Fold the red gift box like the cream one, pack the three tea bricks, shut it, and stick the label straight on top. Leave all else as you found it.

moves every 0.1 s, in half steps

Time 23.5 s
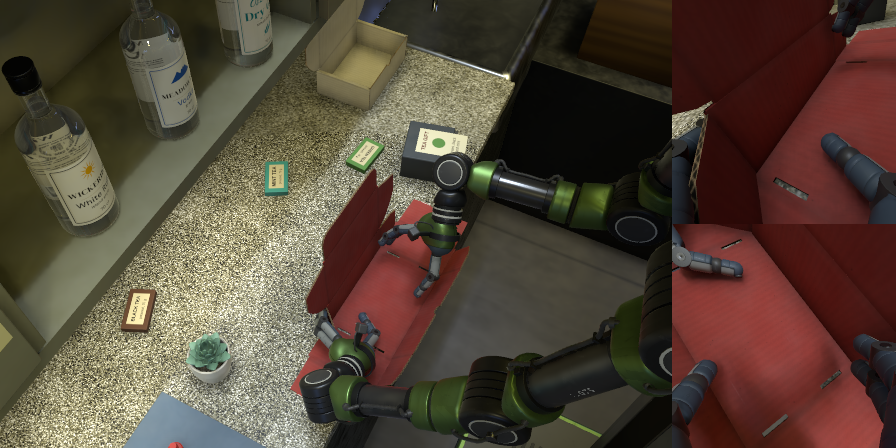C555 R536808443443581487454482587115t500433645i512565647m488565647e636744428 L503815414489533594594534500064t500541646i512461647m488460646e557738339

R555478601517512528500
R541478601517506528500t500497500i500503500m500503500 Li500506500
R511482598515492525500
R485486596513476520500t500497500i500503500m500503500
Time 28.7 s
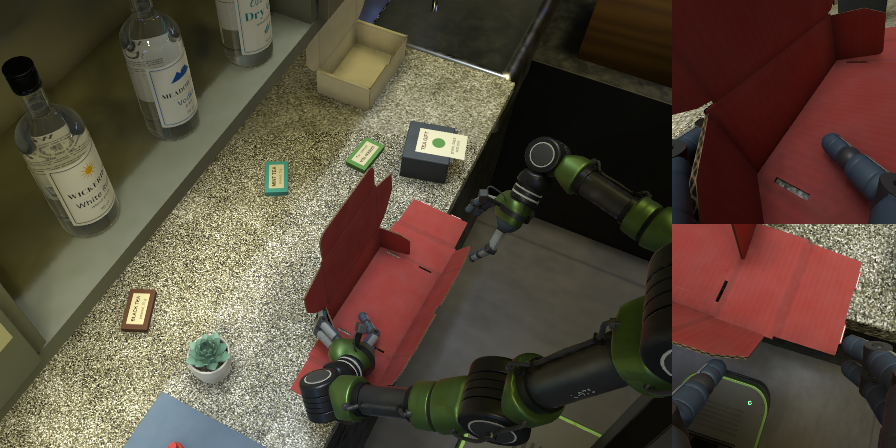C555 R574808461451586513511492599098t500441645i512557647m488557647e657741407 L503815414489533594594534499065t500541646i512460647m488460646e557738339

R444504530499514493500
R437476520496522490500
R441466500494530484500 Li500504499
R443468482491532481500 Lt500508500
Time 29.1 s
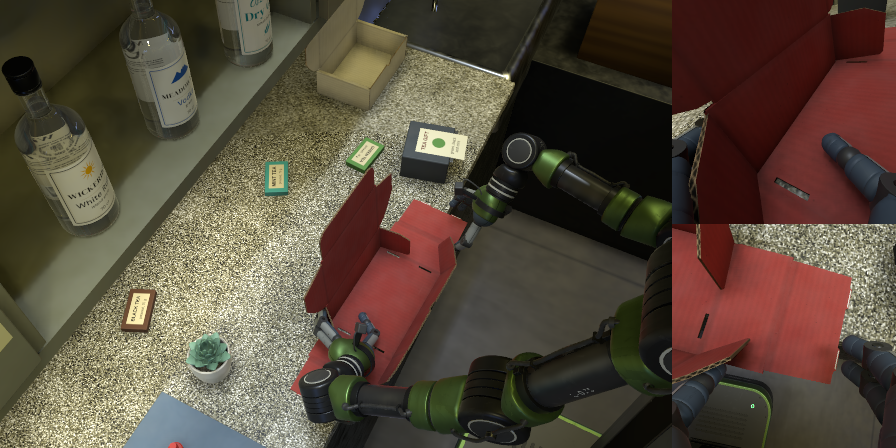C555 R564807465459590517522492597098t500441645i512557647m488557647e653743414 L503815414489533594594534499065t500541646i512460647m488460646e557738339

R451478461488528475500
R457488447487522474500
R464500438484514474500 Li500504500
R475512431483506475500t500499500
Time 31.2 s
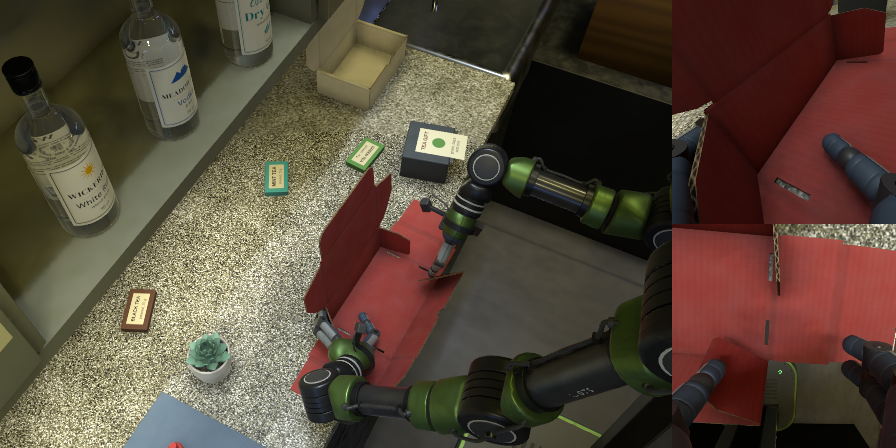C555 R555803448482598510536497593099t500441646i512557647m488557647e649744422 L503815414489533594594533499065t500542645i512459647m488460646e557738339

R510422558521500535500 Lt500508500
R526450563523502536500t500501500 Li500503499
R539480572520504539500
R550510581518508540500
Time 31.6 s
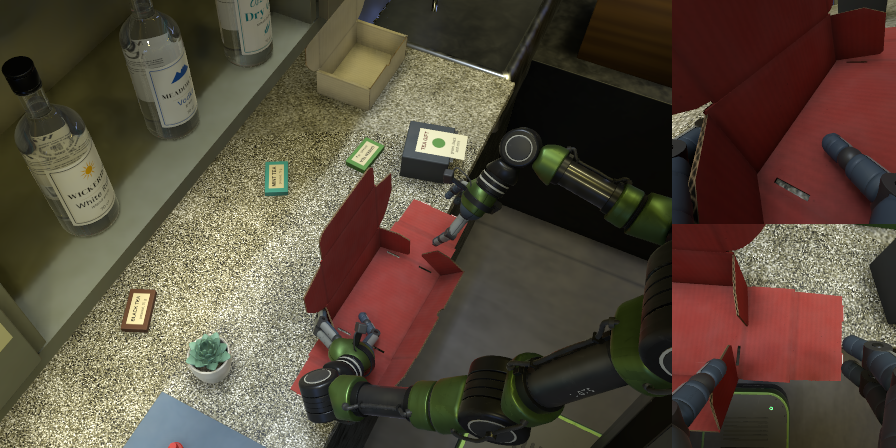C555 R559793462458588523538494592098t500442646i512557647m488557647e657743415 L503815414489533594594534499065t500541645i512459647m488460646e557738339

R557526586518510540500
R561534588517510539500 Li500504500
R561536588517510539500
R560538586517510539500
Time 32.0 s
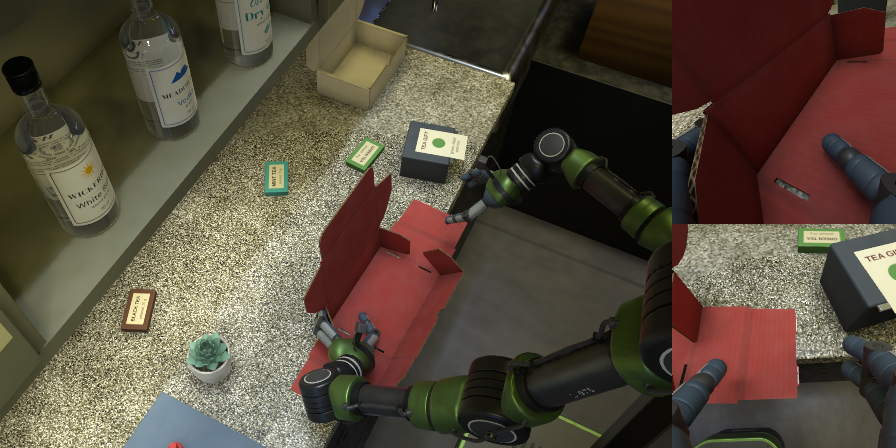C555 R569799478439572534545496589098t500442646i512557647m488557647e657741404 L503815414489533594594534499065t500541645i512460647m488460646e557738339

R559540582520510539500
R558546569521512538500
R556552555523512536500
R555558539523514534500
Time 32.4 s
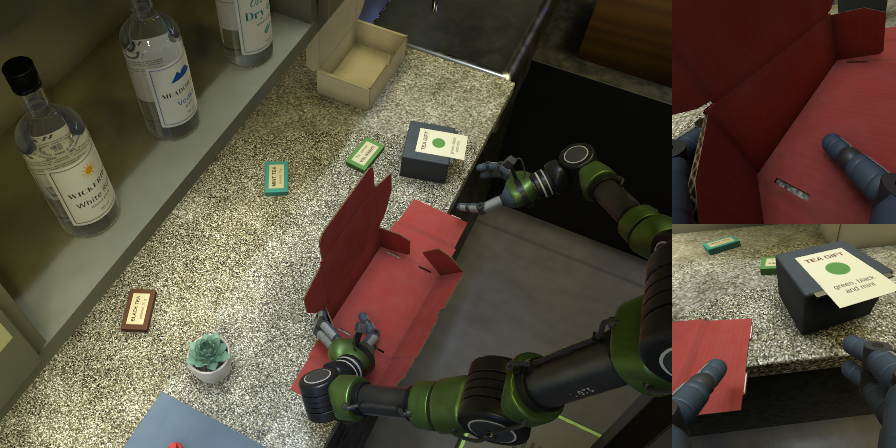C555 R579807490427551546552497585098t500442646i512557647m488557647e648742403 L503815414489533594594534499065t500541645i512460647m488460646e557738339

R552558531521514532500
R536540519516510521500
R517518509508506509500 Li500503500
hold
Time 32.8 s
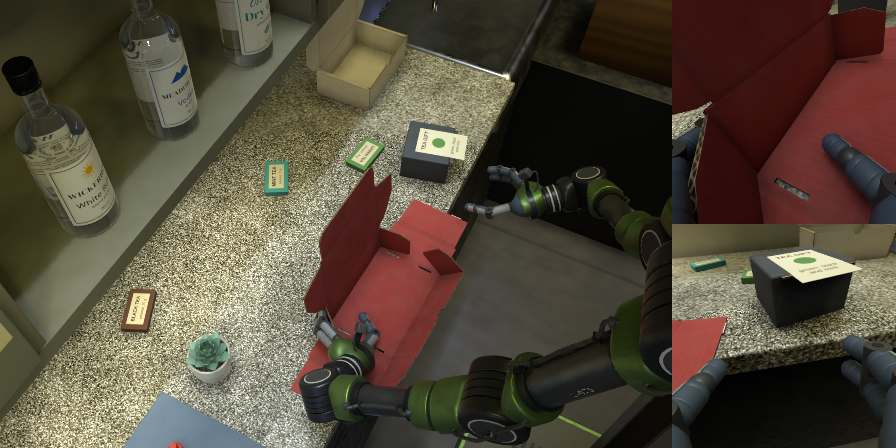C555 R585813494425537554557497582098t500442646i512557647m488557647e644743407 L503815414489533594594534499065t500541645i512460647m488460646e557738339

hold
R500500497500500500500
hold
hold
R497546500504500504500
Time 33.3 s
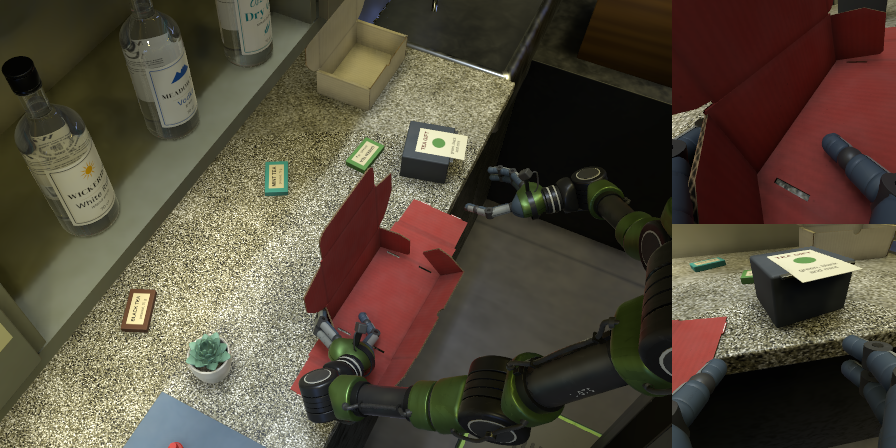C555 R585813494425537554557497582098t500442646i512557647m488557647e644743407 L503815414489533594594534499065t500541645i512460647m488460646e557738339

R492586497507500510500
R478588479507500510500
R462556459 Lt500509501
R452522441501498501500
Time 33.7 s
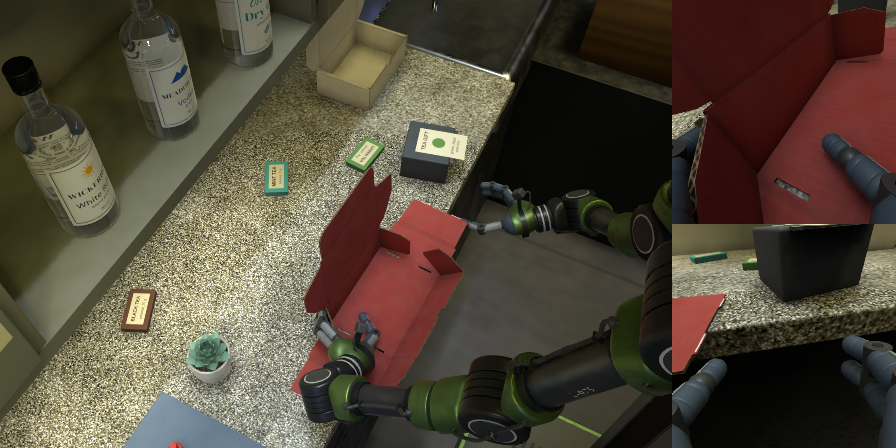C555 R581826491423531556558497582098t500442646i512557647m488557647e643744417 L503815414489533594594534499065t500541645i512460647m488460646e557738339

R450496437
R462466456499494499500
R476442476496492496500
R485436489487490495500t500504500i500498500m500498500
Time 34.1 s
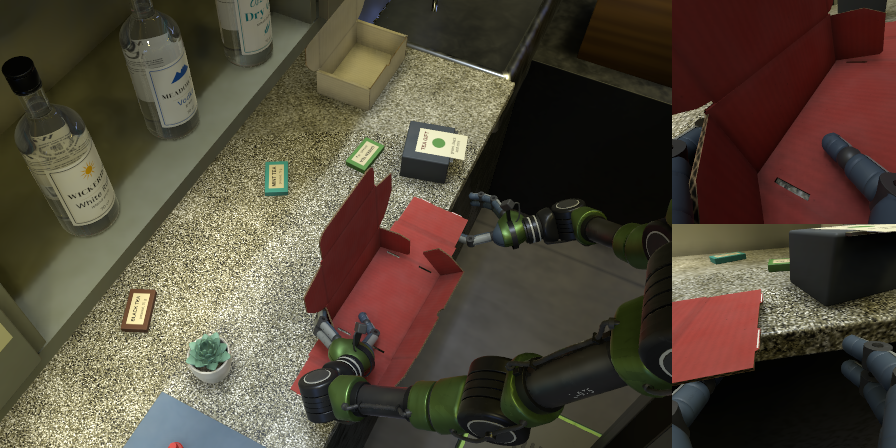C555 R574822482422533553555497583098t500442646i512557647m488557647e648743409 L503815414489533594594534499065t500541646i512460647m488460646e557738339

R488444490475488496500t500508501i500495501m500495501 Lt500509500
R488456487465488497500t500513501i500490501m500490501
R486464485459488497500t500499500i500501500m500501500
R484472485458492495500t500494499i500503499m500503499
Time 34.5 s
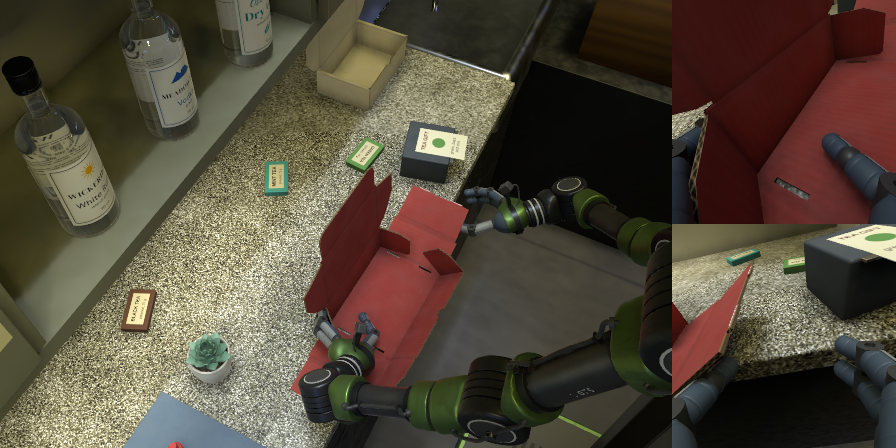C555 R571813479419544540549511586082t500451647i512551648m488551648e649742405 L503815414489533594594534499065t500541646i512460647m488460646e557738339

R482474486458494493500t500491499i500504499m500504499
R479480486458498490500t500494498i500501499m500501499
R478482488458500487500t500498500i500501500m500501500
R476484489457500485500t500505500i500497500m500498500
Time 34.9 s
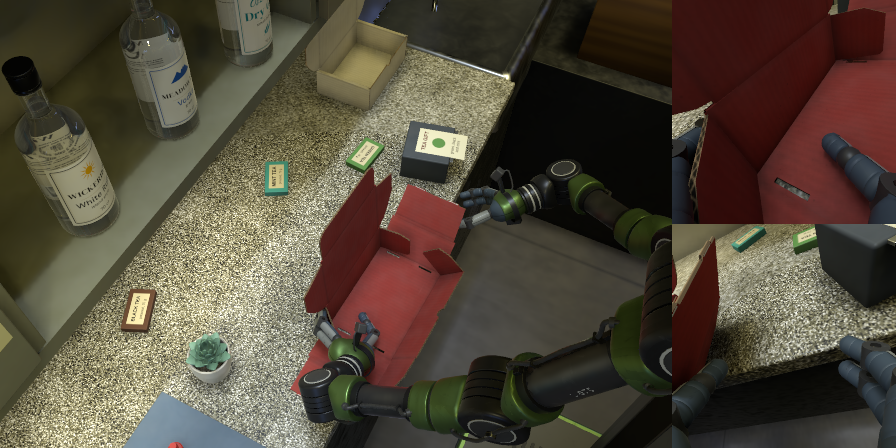C555 R568810476422557525549531582094t500443645i512554647m488554647e650742407 L503815414489533594594534499065t500541646i512460647m488460646e557738339

R476484489457502485500t500511501i500494501m500494501 Lt500509499
R474484486458506484500t500515500i500490500m500490500
R472484482461510484500t500497500i500501500m500501500
R470482476465518483500
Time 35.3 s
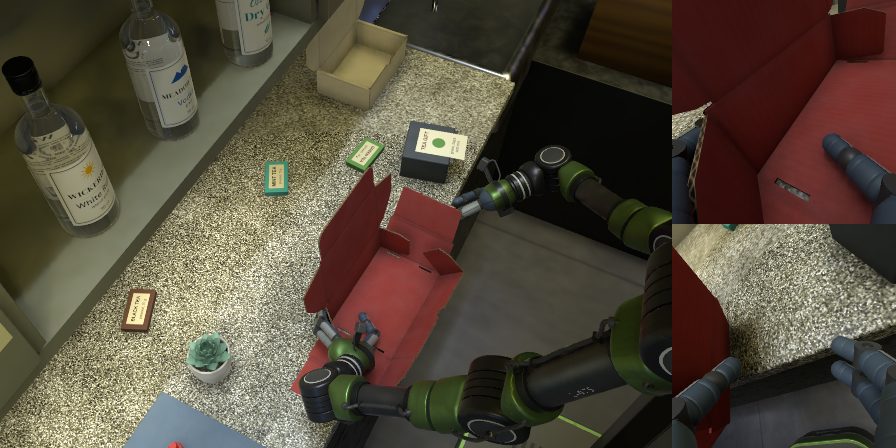C555 R563807474429569511555545570077t500454646i512548647m488548647e650743410 L503815414489533594594534499065t500542645i512460647m488460646e557738339

R470480473467524482500t500491499i500503499m500503499
R469480469470526482500t500494499i500502500m500501500
R469480469470528482500t500498500i500501500 Lt500508501
R469480469471528480500i500501500
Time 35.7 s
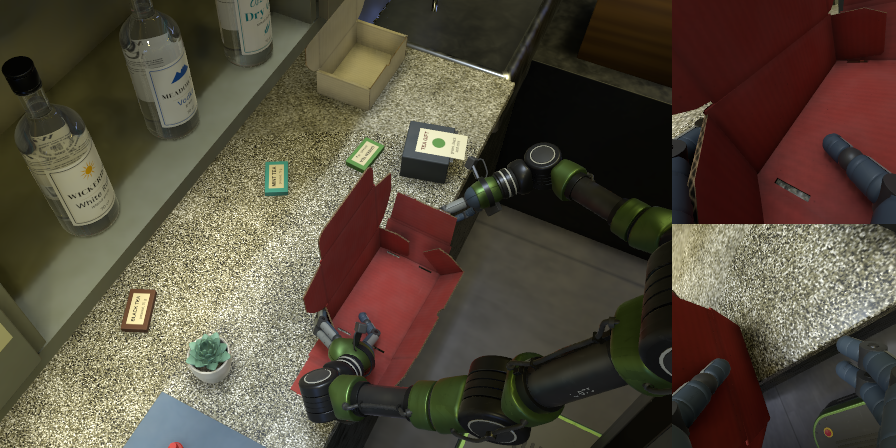C555 R558804468439579506570550551091t500444645i512553647m488552647e654742409 L503815414488533594594534500065t500542645i512460647m488460646e557738339

R472480469471530483500t500498500i500502500m500503500
R479486465472530487500
R487490463475530493500t500494500i500505500m500505500
R497496462476530498500t500494500 Li500503499
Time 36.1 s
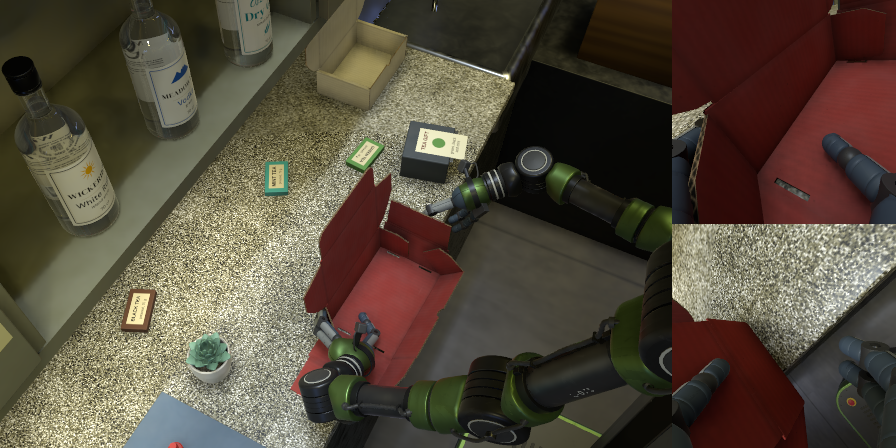C555 R554801462447585502582550528094t500444646i512555647m488555647e659742409 L503815414489533594594534499065t500542645i512460647m488460646e557738339

R503498459476532498500t500493499i500505500m500504500
R505498458476532498500t500493499i500504500m500504500
R505498458477532499500t500491499i500506500m500506500 Li500503500
R505498458477532499500t500492499
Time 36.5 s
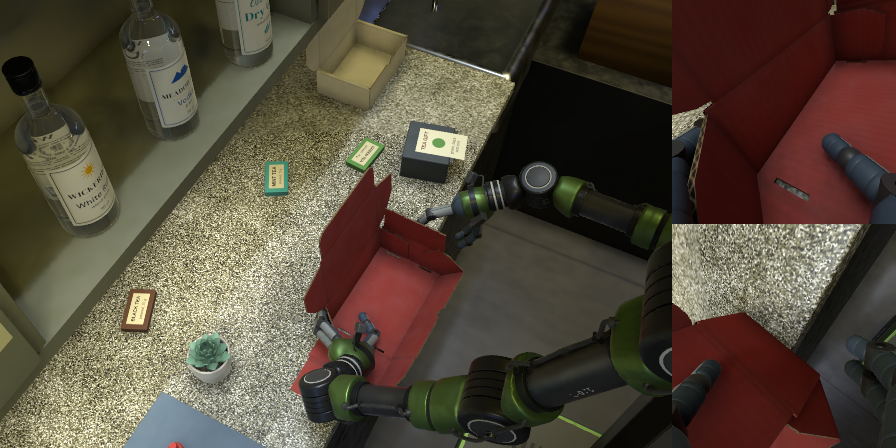C555 R555801455449586500586551503108t500436645i512561647m488561647e666740408 L503815414489533594594534499065t500541645i512460646m488460646e557738339

R506500459477532499500t500492499i500505500m500505500
R503500459476530500500m500503499
R499500460473526503500t500497500i500501500
R493500463467520509500t500501500
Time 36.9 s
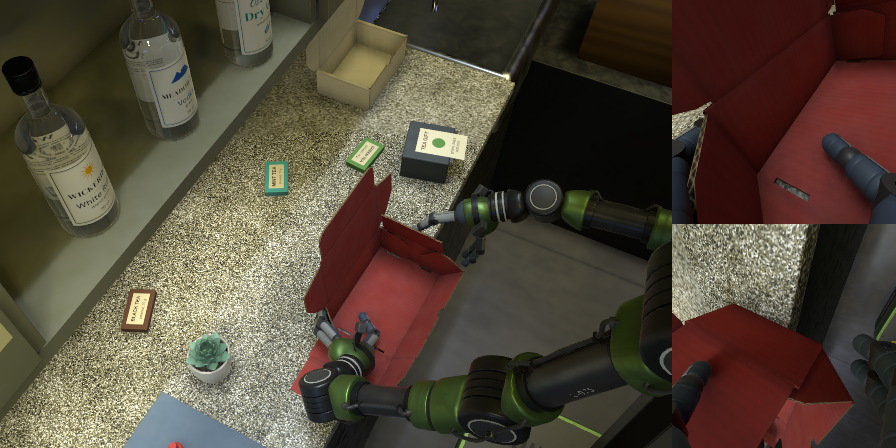C555 R555801448449586497584550479120t500428644i512565647m488565647e673738410 L503815414489533594594534499065t500541645i512459646m488460646e557738339

R487502468465512513500t500505501i500498500m500498500
R485504475472504514500t500507501 Lt500509501
R487504482484500512500t500509503i500496501m500493502
R489504491495496510500t500524505i500484503m500482503
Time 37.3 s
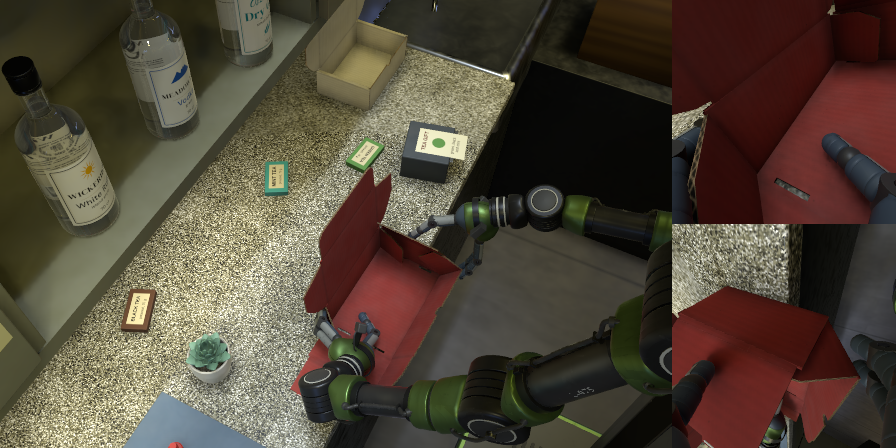C555 R554801443442580486579551465115t500432645i512563647m488565646e673738410 L503815414489533594594534499065t500541646i512459646m488460646e557738339

R490502495504494507500t500538503i500473502m500471502
R493502498508492506500t500539500i500473501m500471501
R492504500508492506500t500532496i500477497m500474497 Li500504500
R492504500508492506500t500526491i500478494m500477494
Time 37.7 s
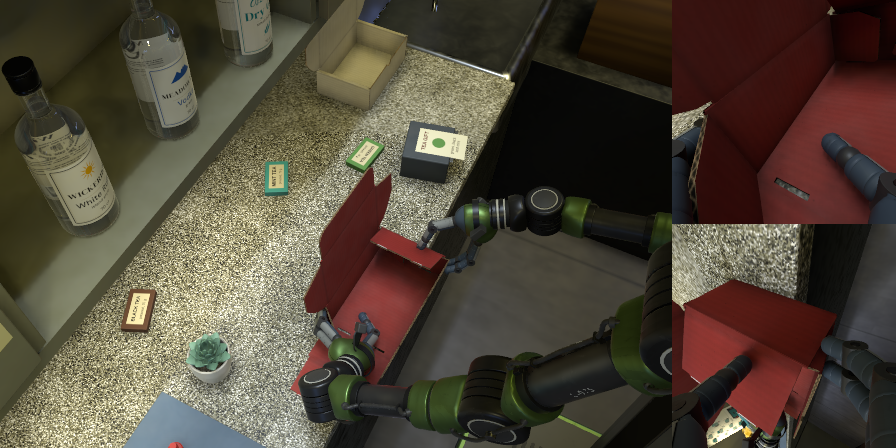C555 R552801443438577486577556469054t500467648i512539649m488537649e673738410 L503815414489534594594534499065t500541646i512459646m488460646e557738339

R490502501508492506500t500528488i500472493m500472492 Li500504501
R489500502508492506500t500513494i500482495m500485496
R486500502508492506500t500497501i500491498m500497500 Lt500510500
R484502504508492506500t500476505i500509500m500516502
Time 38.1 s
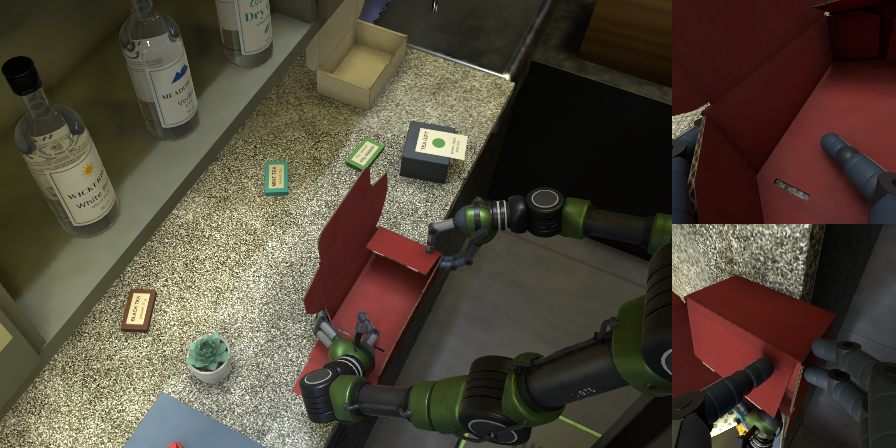C555 R552801443436576487576560474028t500482641i512532646m488524645e672738410 L503815414488533594594534500064t500540646i512458647m488460646e557738339

R483500502508492506500t500483505i500500501m500508502
R484502504508492506500t500479503i500507501m500516501 Lt500511499
R486502502508492506500i500501500m500505500 Li500506499
R484506501509490498500t500484500i500506500m500508500
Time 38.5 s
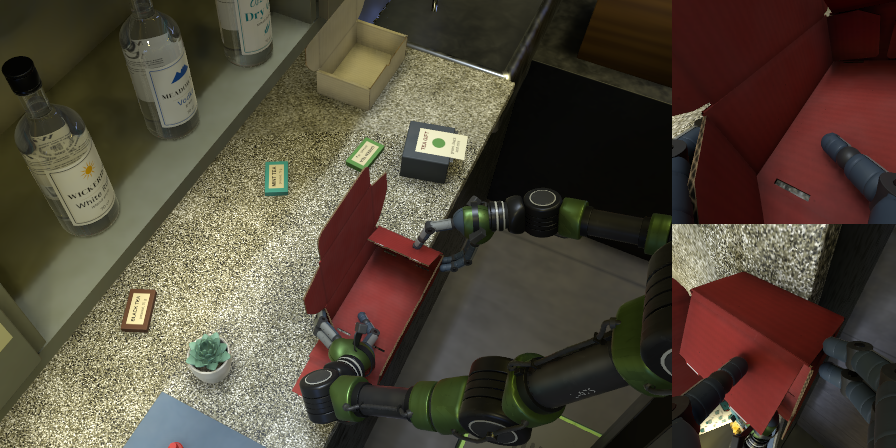C555 R550801443435575488575563480065t500458646i512542647m488539647e671739410 L503815414488533594594534501065t500541646i512459647m488460646e557738339

R486508499510486488500t500492499i500501500m500502500
R486512497512482475500t500503499i500497500m500497499
R487514495514480468500t500511499i500492500m500493499
R490512498515480470500 Li500505500
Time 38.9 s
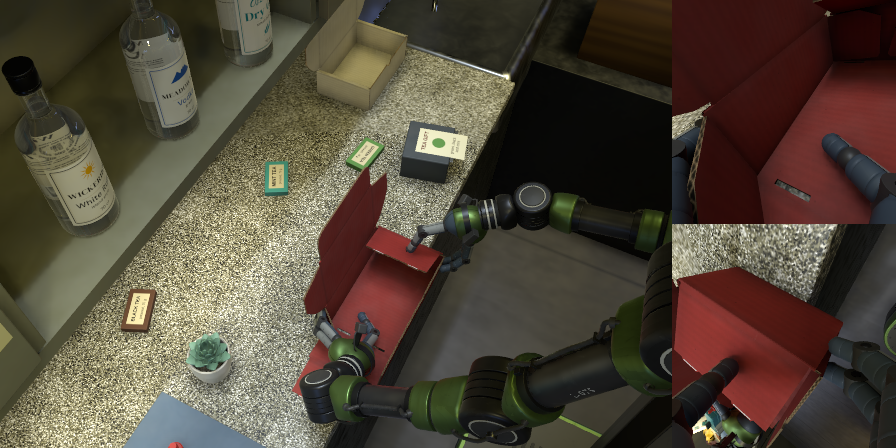C555 R548803442446583487584554492071t500454645i512545646m488539646e668740413 L503815414488533594594534501065t500541645i512460646m488460646e557738339

R494512503517482477500t500508500
R495508507519482485500t500504500i500495500m500499500 Lt500511500
R498508510520482490500t500499501i500499501m500505501
R500506511522482491500t500494501i500504501m500510501
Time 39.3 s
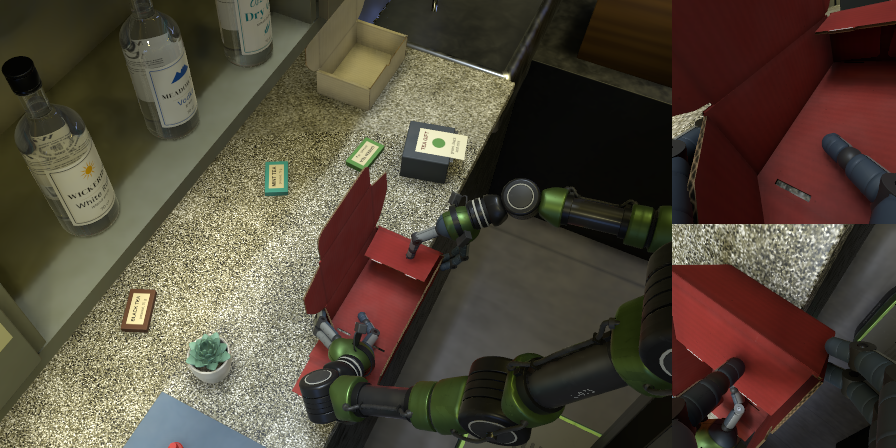C555 R548804442457590492590544506065t500458645i512542646m488538646e665741415 L503815414488533594594534501065t500541645i512460646m488460646e557738339

R501506513523482492500t500497500i500503500m500506500
R498508515524480500500t500493500i500505500m500508500
R495510515525476507500t500494500m500505500
R492512518528472513500t500493500i500504500m500504500
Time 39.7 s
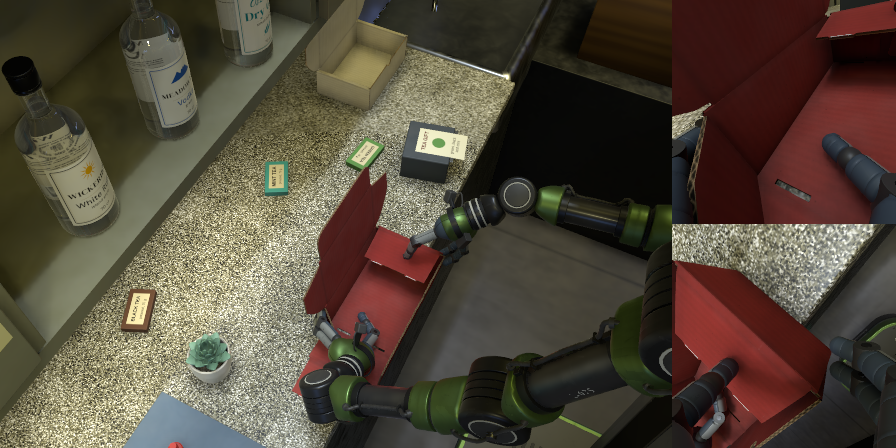C555 R548805445459591499589541520077t500452645i512546647m488547647e663742415 L503815414488533594594534500065t500541645i512460646m488460646e557738339

R489510521530470515500t500496500i500501500m500501500 Li500504501
R483508523531470510500
R478506523531470501500
R473502524531470496500t500507501i500496500m500496500
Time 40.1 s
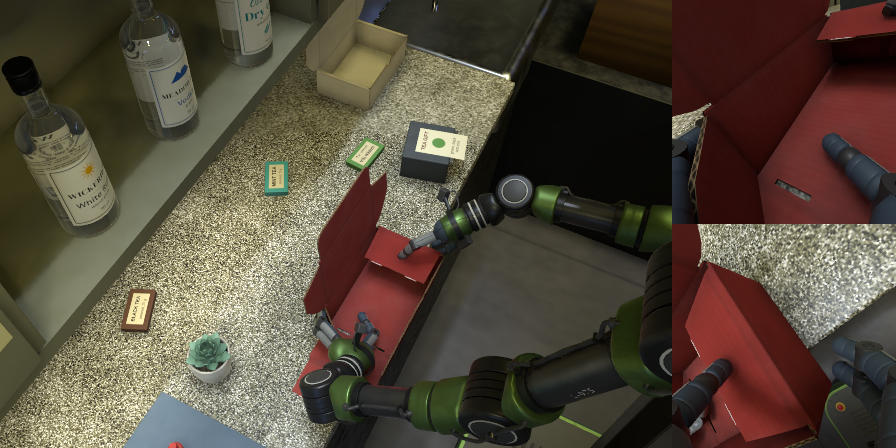C555 R545806449451587508579540546085t500447645i512548647m488549647e660742416 L503815414488533594594534501065t500541645i512459647m488460646e557738339

R471502524533470494500 Li500505500
R471502524534470493500t500508500i500496500
R472502523533474494500m500498500
R479502516521482497500t500504500
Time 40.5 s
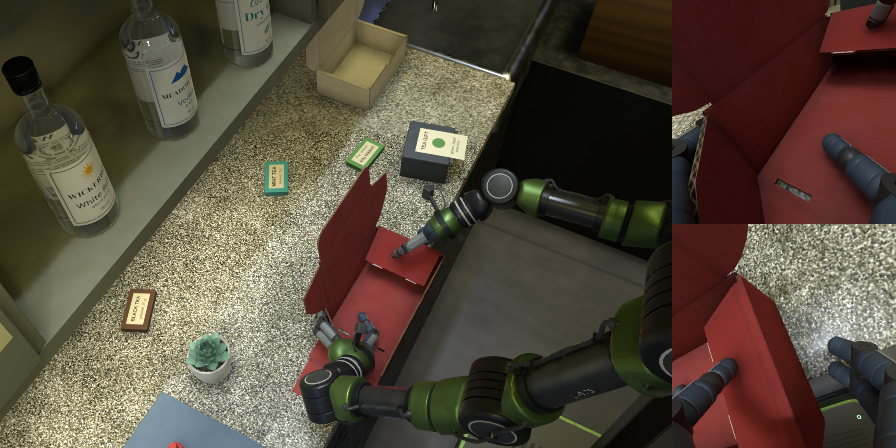C555 R540806453451586517569526567075t500452645i512544647m488545647e654743419 L503815414488533594594534501065t500542645i512460647m488460646e557738339

R491502508511492498500t500501500i500501500m500500499 Li500505499
R498502504t500501500
Rm500501500
Li500504500
R498502504503500500500i500499500m500499501
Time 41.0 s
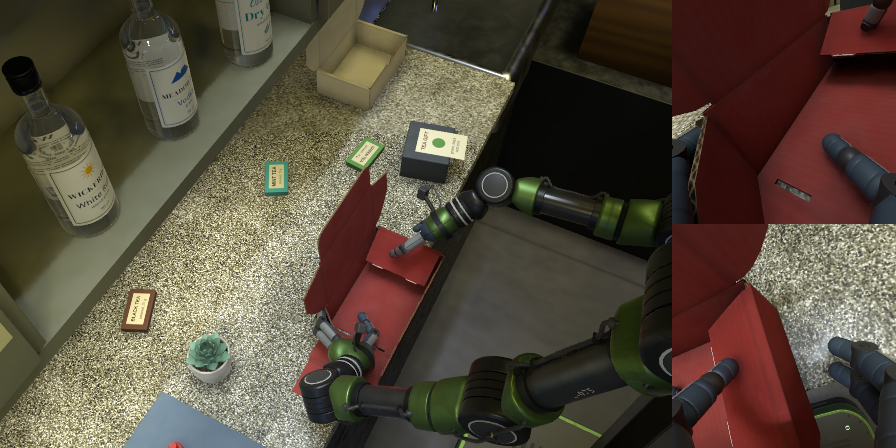C555 R539806454451585519566522571075t500453645i512545647m488545646e653744419 L503815414488533594594534500065t500541645i512460646m488460646e557738339

R490504509511490500500t500506500i500496500m500494500
R480504513523482501500t500507500i500495500
R478506515526480498500
R480506513524482497500i500498500
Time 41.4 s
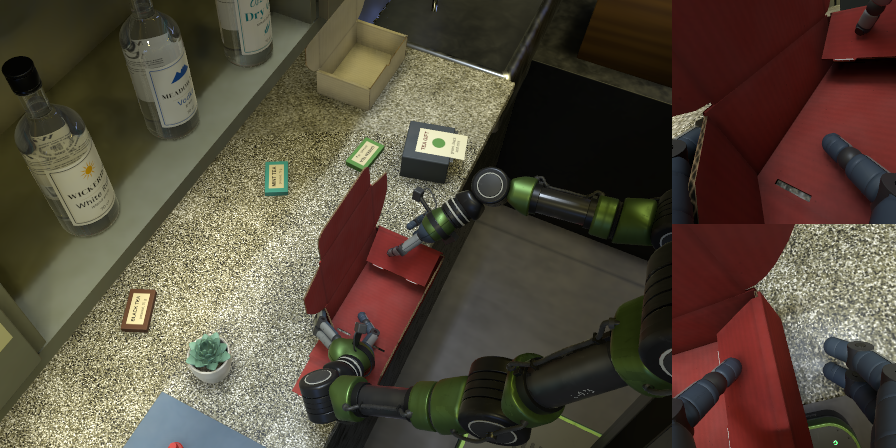C555 R536806455449583523560515579067t500456645i512541647m488540647e651744421 L503815414488533594594534501065t500542645i512460646m488460646e557738339

R484508509519486494500 Li500503500
R487508507517488492500
R490510504514490492500
R491510502513490493500t500506500i500495500m500495500
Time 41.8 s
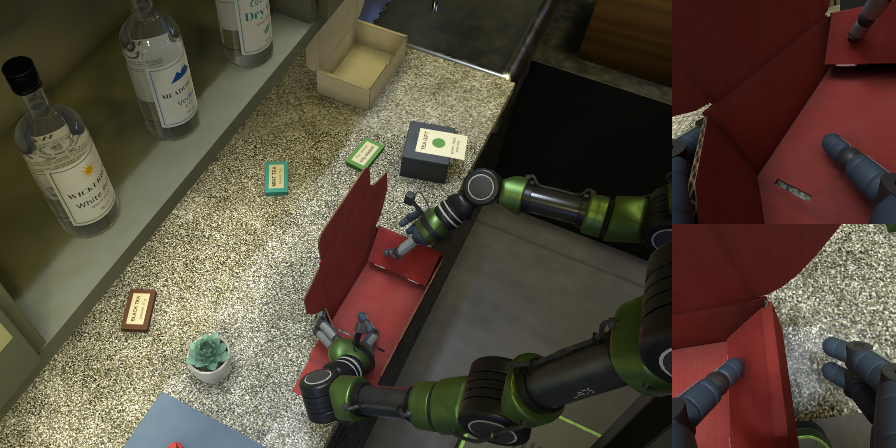C555 R533807456450582528553504585065t500458645i512540647m488540647e648744422 L503815414488533594594534500065t500541645i512460646m488460646e557738339

R493512501510494496500t500506500
R493514501509496498500t500506500m500495500
R493516501507496499500t500506500i500495500m500495500
R494520500508498500500t500506500i500495499m500495499
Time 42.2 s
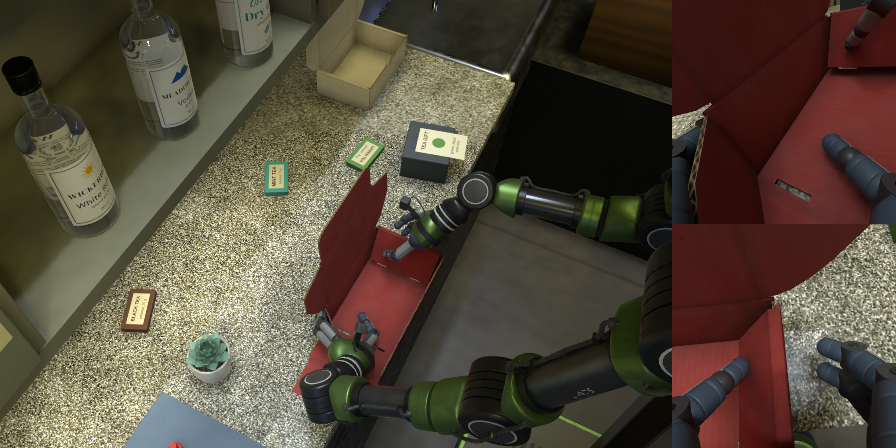C555 R531809456450581530549498587054t500463645i512535647m488534647e646744423 L503815414488533594594534500065t500541645i512460646m488460646e557738339

R494528500515498505500t500506500i500495499m500495499
R496536498519500509500t500506500i500496500m500496500
R499534499519500512500i500496500m500496500
R501526499514500512500t500506499i500496500m500496500 Li500502500
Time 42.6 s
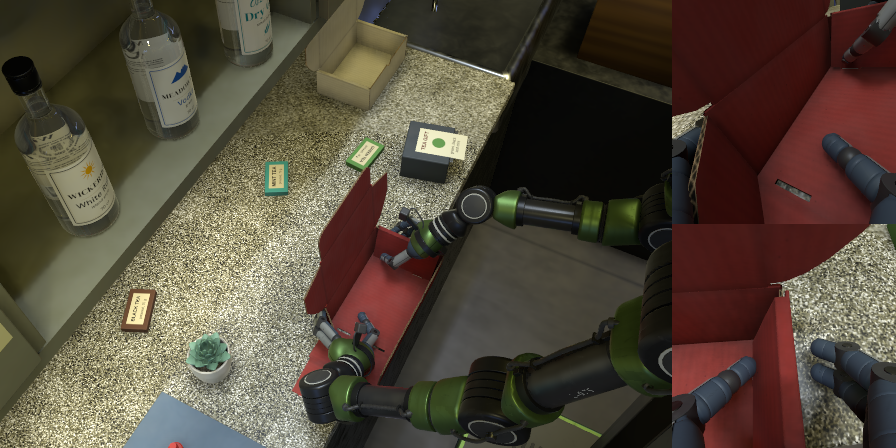C555 R530815456446575538549492587043t500469645i512530646m488529646e646744423 L503815414488533594594534500065t500541645i512460646m488460646e557738339

R503520497511500512500t500507499i500495499m500495499
R504518499508500509500t500507499i500494499m500494499
R506516500505500506500t500507499i500494499m500494499
Rt500508498i500495499m500495499 Lt500511501
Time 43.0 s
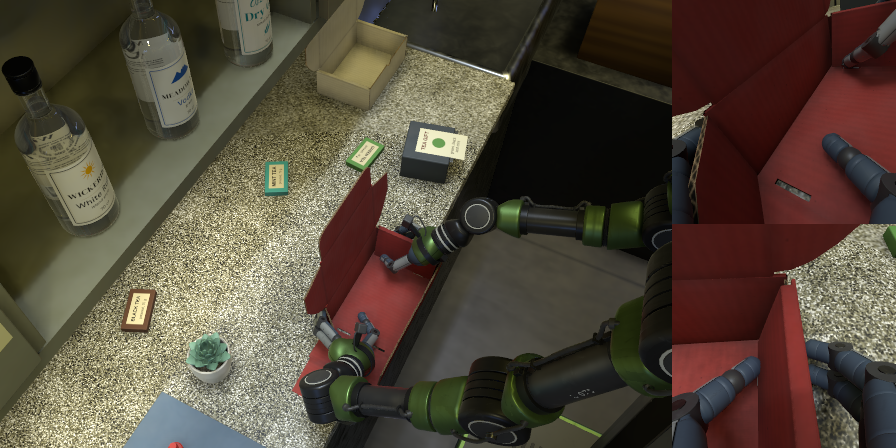C555 R530816456442570541549490586033t500473644i512524645m488523645e647744423 L503815414488533594594534501065t500541645i512460646m488460646e557738339

Rt500509498i500495499m500495499
Rt500510498i500495499m500496499
Rt500510498m500496499 Lt500511500i500502501
Rt500510498i500497500m500497500
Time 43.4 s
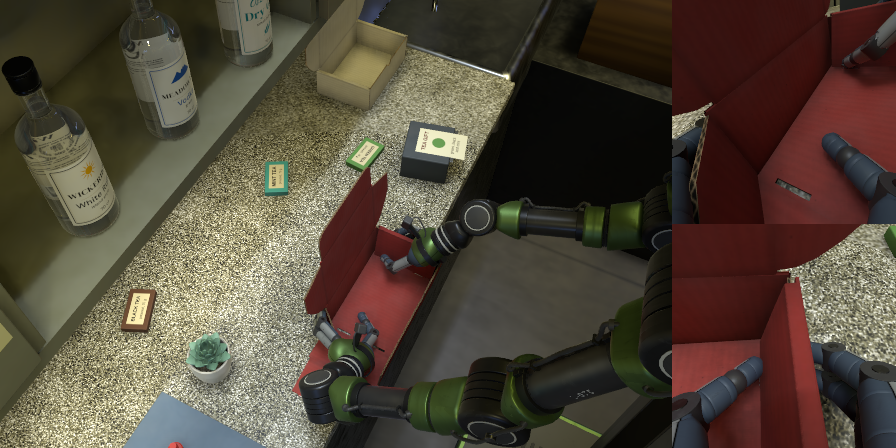C555 R530816456442570542550490586026t500475644i512518644m488518644e647744423 L503815414488533594594534500065t500541646i512460647m488460646e557738339

Rt500510498i500498500m500497500
Rt500511497i500497499 Lt500511499i500502500
Rt500512497m500497499
Ri500496499
Rt500513496i500496499m500497499
Rt500514496m500496499 Li500502499
Rt500515495i500495498
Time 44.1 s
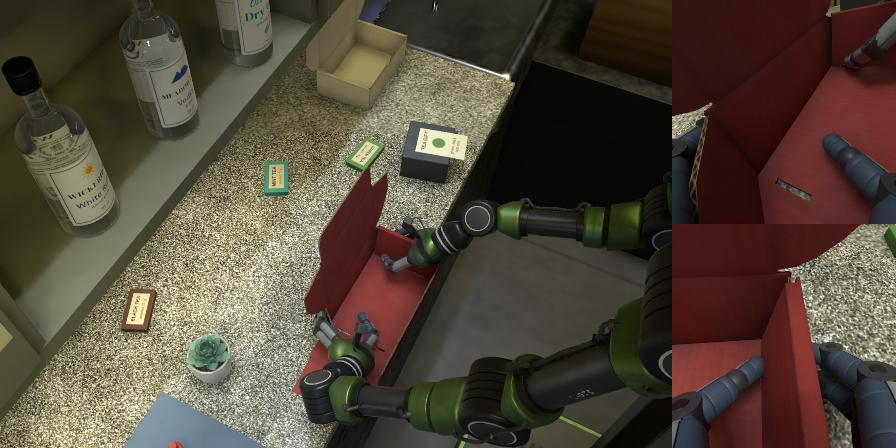C555 R530816455441569542550490586023t500476644i512517644m488516644e647744423 L503815414488532594594534501065t500542646i512460647m488460646e557738339

Ri500494498m500495498
Rt500516495 Lt500510499
Rt500517495i500493498m500494498
Rt500518494
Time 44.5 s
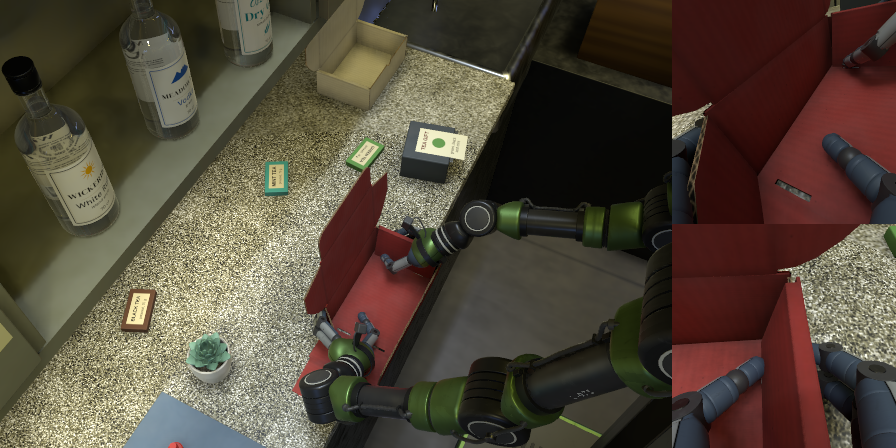C555 R530816456441569542550490586022t500477643i512517644m488515644e647744423 L503815414488532594594534501065t500542645i512460646m488460646e557738339

Ri500492497m500493497
R508510506t500519493m500492497
R508508506500500500500i500491497 Lt500510500
R508504506499500499500t500520493m500491497
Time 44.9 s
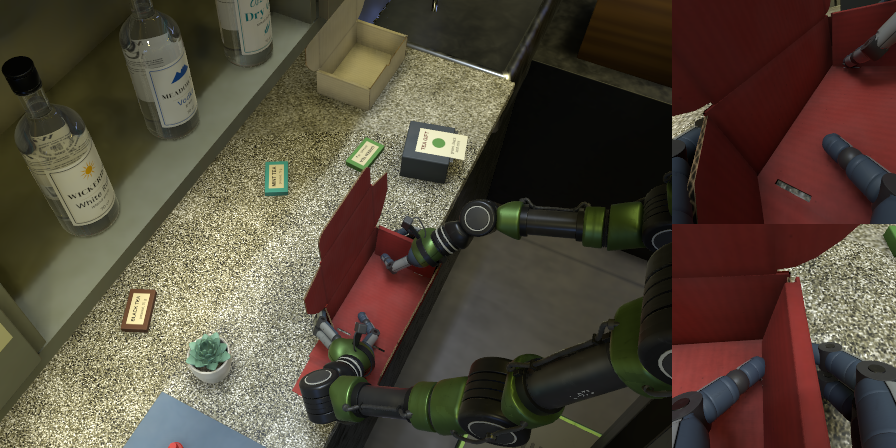C555 R530816456442569542550490586021t500477643i512516644m488515644e647744423 L503815414488532594594534501065t500542645i512460646m488460646e557738339

R508500506497500497500t500521492i500490496
R508496506t500524491i500486495m500487496
R507494505496498496500t500524491i500485495m500486495 Li500501500
R506492503493498493500t500523490i500484494m500485494 Li500501501
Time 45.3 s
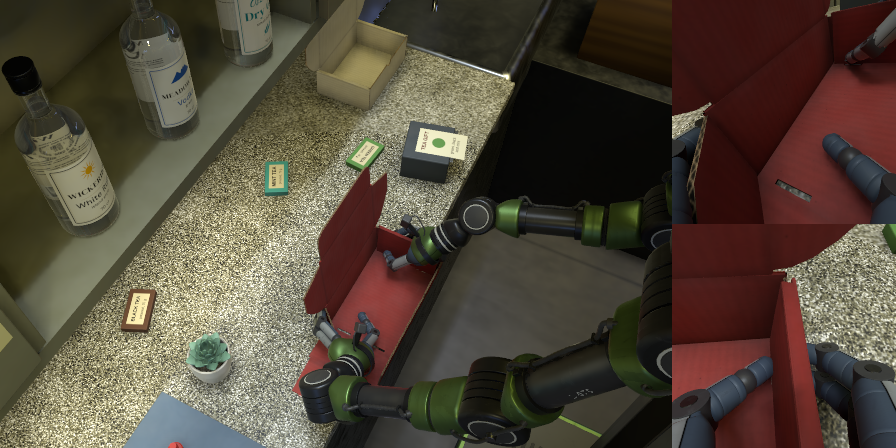C555 R530816456444571542550490586012t500484642i512514644m488513644e647744423 L503815414488533594594534500065t500542645i512460646m488460646e558738339

R504490504491498490500t500522490i500483493m500483493
R503488503489498488500i500481492m500481491 Lt500510501
R501488501491498490500t500517492i500480491m500480490
R499488501t500518491i500480491m500480490
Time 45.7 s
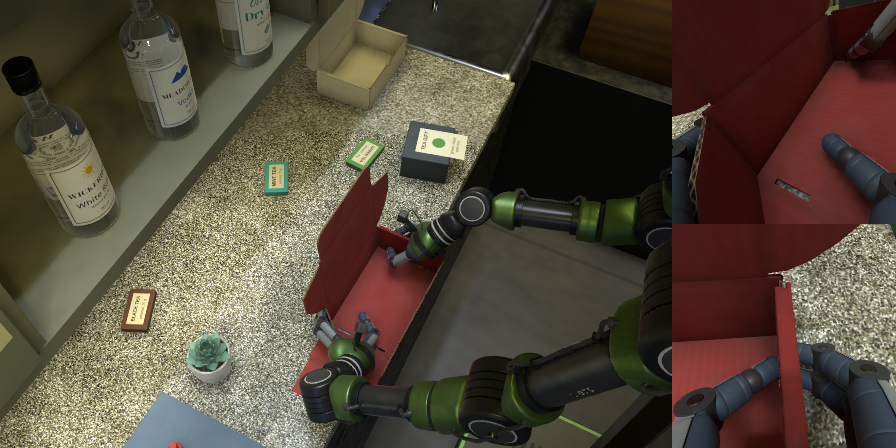C555 R531816456449578537549491586003t500490641i512511644m488510644e645744424 L503815414488533594594534500065t500541646i512458647m488460646e558738339

Rt500520490i500480491m500479489 Li500503500
R499494501499498499500t500521489i500480491m500479489
Rt500522488i500479490m500478488
Li500504500
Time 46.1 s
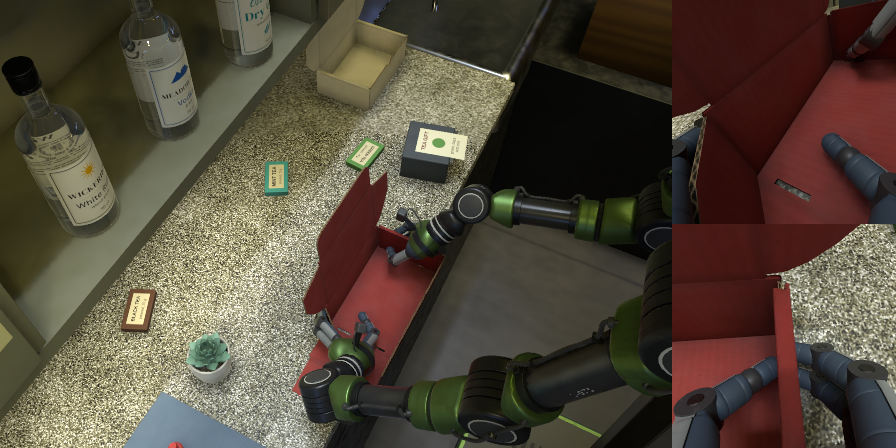C555 R530815457450578536549491587003t500490641i512510644m488509644e645744424 L503815414488533594594533500065t500541646i512459647m488460646e557738339

hold
Lt500511500
Li500504499
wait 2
R501496499503498506500t500522489m500477487
R501498499507496510500 Lt500511499
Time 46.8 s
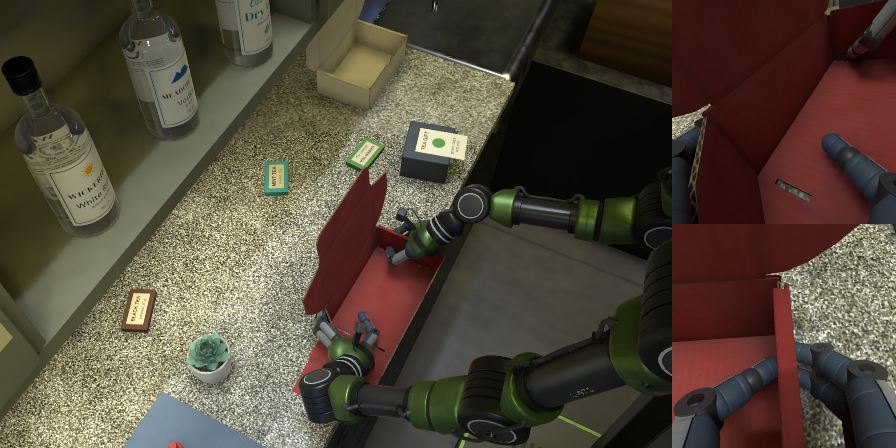C555 R530815457449578536548491587003t500490642i512510644m488509644e645744424 L503815414488533594594533500065t500541646i512460646m488460646e557738339

R503506497509498513500
R503514497509498513500 Li500503500
R503520497509498513500
R503524497511500515500i500478488
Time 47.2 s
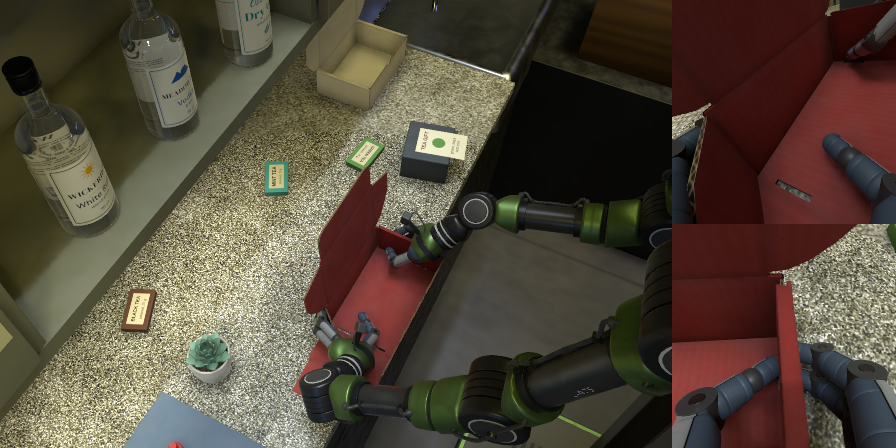C555 R530816457444573539548491587003t500490642i512511644m488509644e647744423 L503815415488533594594534500065t500542645i512460646m488460646e557738339

Li500503501
R504524499508498512500t500524486i500480490m500481490 Lt500510500
hold
R504520499501496510500
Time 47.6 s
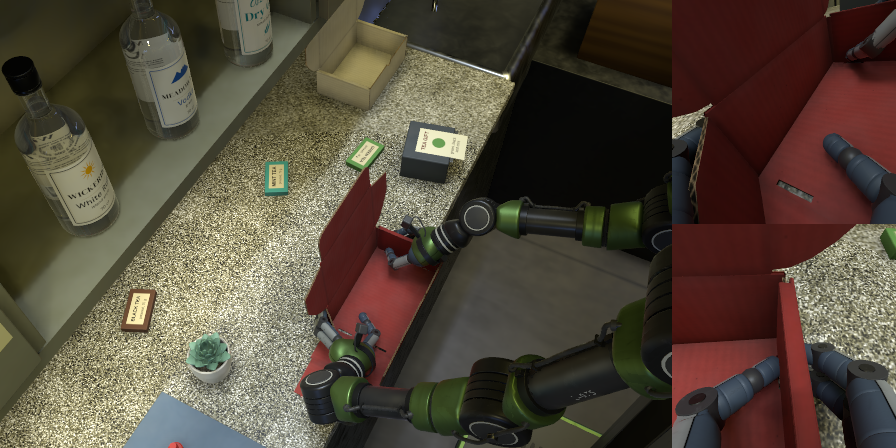C555 R530816456443570543549487586003t500491642i512511645m488510644e647744423 L503815414487532594594534501065t500542645i512460647m488460646e557738339

R504514499493496507500 Li500502500
R504506502487496504500
R504496502483494502500
R504490502486492499500
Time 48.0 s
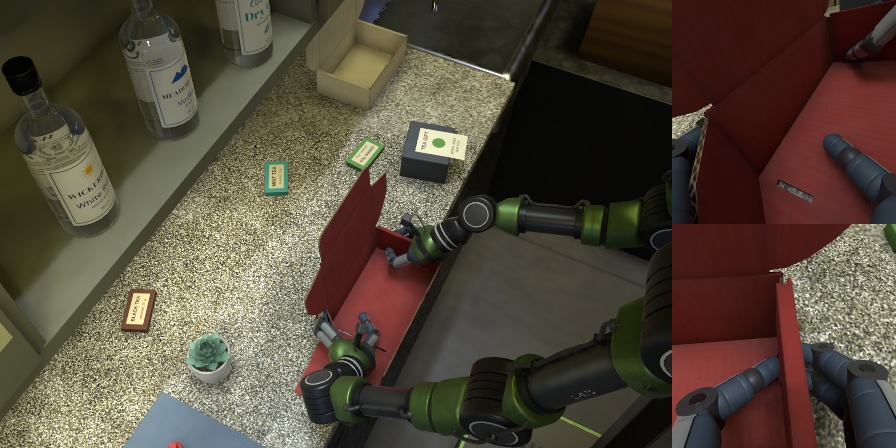C555 R530816456444573540550491586003t500491642i512511645m488510645e647744423 L503815414488533594594534500065t500542645i512460647m488460646e558738339

R504490502489494500500 Lt500509501
Li500501500
R503492500 Lt500508501
L506516497495500507500
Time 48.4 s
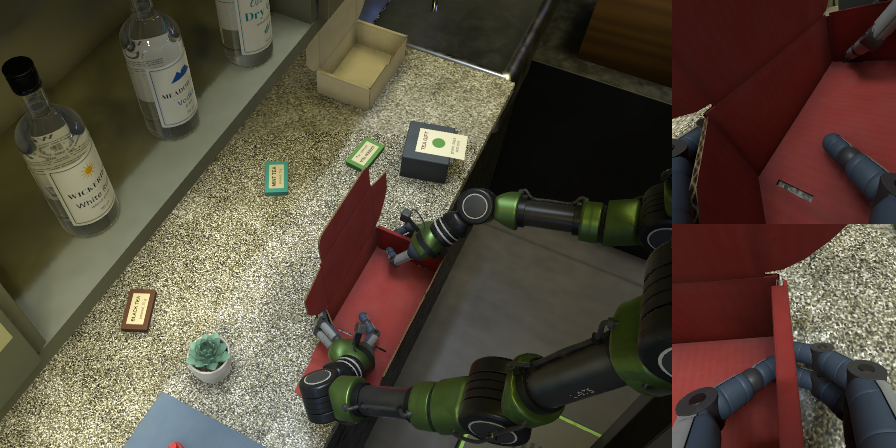C555 R530815456444575535548494588003t500490642i512511644m488510645e646744423 L503815414489533594594533500065t500542646i512460647m488460646e557738339

hold
Lt500509500
R503496500499498501500
R501496499497496503500t500522487i500482492m500481491
R500496497t500517491i500486494m500485493 Li500501499
